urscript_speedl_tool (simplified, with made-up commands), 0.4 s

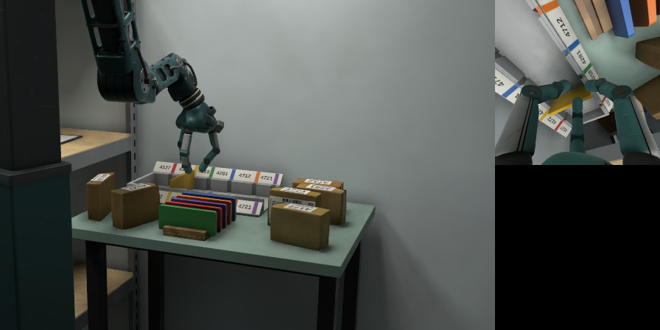R -126 355 1579, -7 100 5, -98 -6 -16, 28, tips 0 -22 153, 20 11 152, -19 11 153. Base. Camera 455, 1 22 98, 100 -2 0

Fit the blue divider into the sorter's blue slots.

speedl(in_tool([0.096, -0.020, -0.005, 0.06, -0.04, 0.68]), a=5)
rq_move(206)
set_thumb([0.000, 0.000, 0.000])
set_index([0.000, 0.000, 0.000])
set_middle([0.000, 0.000, 0.000])
set_base([0.000, 0.000, 0.000])
